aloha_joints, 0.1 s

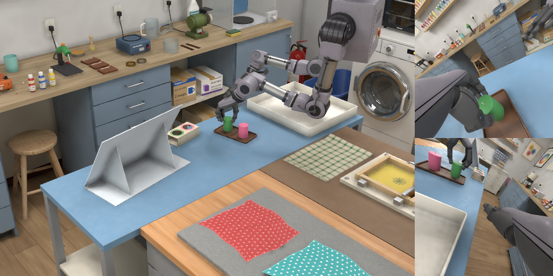R joints 21 -9 76 25 -78 -50, 539 -99 21, -9 9 -99, 60 80 2, 30, tips 55 104 74, 30 143 97, 5 153 101, -20 145 98, -44 122 86. L joints 3 -5 106 0 -72 -8, 489 232 69, -1 -1 -100, -99 11 1, 38, tips 15 -21 124, 23 -74 125, 5 -73 125, -12 -66 122, -32 -67 110. Torso joints 661. Base. Camera -384 2301 1212, 37 -79 -49, -90 -43 0
[0.046, -0.090, 1.846, -0.004, -1.256, -0.135, 0.39, 0.015, -0.021, 0.124, 0.023, -0.074, 0.125, 0.005, -0.073, 0.125, -0.012, -0.066, 0.122, -0.032, -0.067, 0.110, 0.362, -0.150, 1.334, 0.445, -1.360, -0.873, 0.31, 0.055, 0.104, 0.074, 0.030, 0.143, 0.097, 0.005, 0.153, 0.101, -0.020, 0.145, 0.098, -0.044, 0.122, 0.086, 0.661, 0.000, 0.000, 0.000]

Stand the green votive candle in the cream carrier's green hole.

[0.081, -0.082, 1.905, 0.001, -1.349, -0.130, 0.24, 0.016, -0.032, 0.122, 0.023, -0.068, 0.124, 0.005, -0.069, 0.124, -0.013, -0.066, 0.122, -0.032, -0.067, 0.109, 0.363, -0.151, 1.333, 0.445, -1.359, -0.873, 0.31, 0.056, 0.104, 0.075, 0.030, 0.145, 0.096, 0.005, 0.154, 0.101, -0.020, 0.144, 0.097, -0.044, 0.122, 0.085, 0.661, 0.000, 0.000, 0.000]
